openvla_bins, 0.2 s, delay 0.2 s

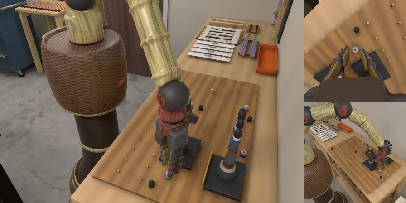R 56 209 764, 1 81 58, -56 -48 67, 35. Base. Camera 693, 0 -81 -58

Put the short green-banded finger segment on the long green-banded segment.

128 137 135 128 128 128 67 128 128 128
